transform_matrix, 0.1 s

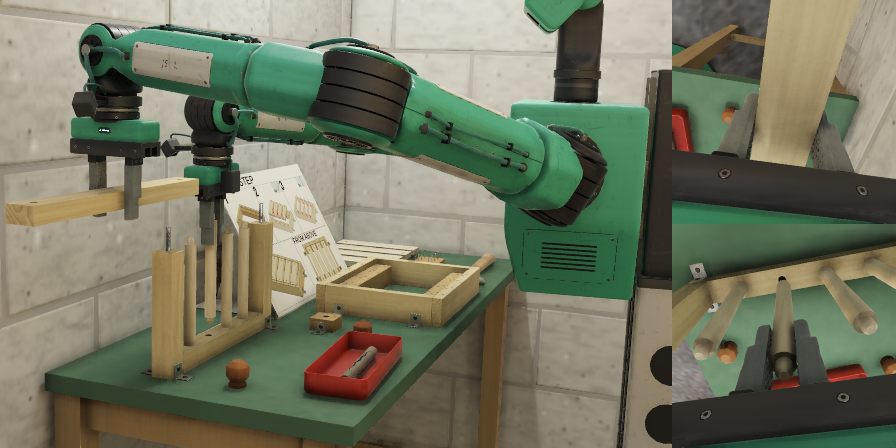R 630 152 203, 0 -1 -100, -12 -99 1, 18. L 646 463 288, 0 0 -100, 99 -13 0, 40. Camera 69 1591 475, 23 -96 -16, -97 -24 3
right matrix: 0.993 -0.121 -0.001 0.630 -0.121 -0.993 -0.007 0.152 0.000 0.007 -1.000 0.203; gripper: 0.018
left matrix: 0.127 0.992 0.002 0.646 0.992 -0.127 -0.001 0.463 -0.001 0.002 -1.000 0.288; gripper: 0.040

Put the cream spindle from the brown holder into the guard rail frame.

right matrix: 0.993 -0.121 -0.002 0.630 -0.121 -0.993 -0.008 0.152 -0.001 0.008 -1.000 0.200; gripper: 0.000
left matrix: 0.127 0.992 0.002 0.646 0.992 -0.127 -0.001 0.463 -0.001 0.002 -1.000 0.289; gripper: 0.030
